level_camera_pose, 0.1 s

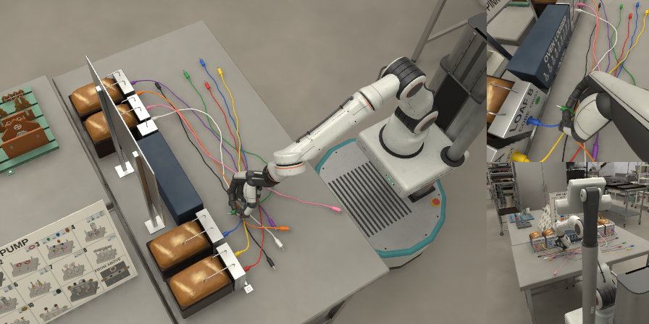R 35 1534 709, -27 77 -59, -46 43 78, 0, tips 26 52 155, 26 78 157, 9 64 89, -15 61 79, -31 60 72. Base. Camera 1583, 3 86 51, 100 -4 0
R509884427473577441454543578000t500500500i500500500m500500500r500500500l500500500 B500500500

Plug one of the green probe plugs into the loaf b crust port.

R509884427474577441454543578000t502507496i501494497l501500500
